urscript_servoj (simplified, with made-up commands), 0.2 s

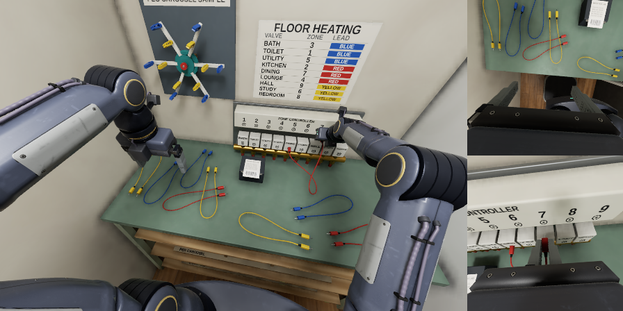R joints -10 43 -20 66 -1 25 -7, 742 -262 221, 71 1 -71, 0 -100 -1, 12. L joints 1 -10 12 98 -19 87 10, 344 262 364, 15 0 -99, 0 -100 0, 110. Torso joints 510. Base. Camera 54 15 709, 72 13 -69, 18 -98 0
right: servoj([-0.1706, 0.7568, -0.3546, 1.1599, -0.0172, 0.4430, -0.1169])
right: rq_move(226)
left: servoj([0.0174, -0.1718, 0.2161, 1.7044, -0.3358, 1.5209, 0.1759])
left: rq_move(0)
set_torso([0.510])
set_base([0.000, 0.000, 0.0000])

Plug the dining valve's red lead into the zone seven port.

right: servoj([-0.1561, 0.7905, -0.3449, 1.1009, -0.0130, 0.4649, -0.1218])
right: rq_move(254)
left: servoj([0.0173, -0.1729, 0.2158, 1.7051, -0.3352, 1.5214, 0.1754])
set_base([0.000, 0.000, 0.0005])
